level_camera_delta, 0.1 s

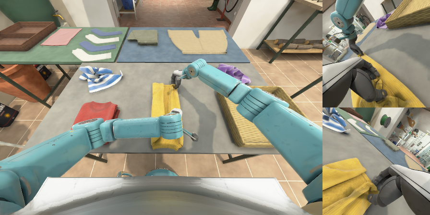R 88 502 512, -16 99 -6, -31 0 95, 25, tips 15 27 124, 21 67 125, 4 67 125. L 69 497 236, 0 100 0, -23 0 -97, 42, tips 15 -18 124, 21 -75 125, 4 -75 125. Base. Head 0 56. Camera 1331, 0 83 56, 100 0 0

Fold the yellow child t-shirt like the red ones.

R481500500500500500494t501506499i500496499m500498499 L477499499500500500501t500500500i500500500m501500500 E500499
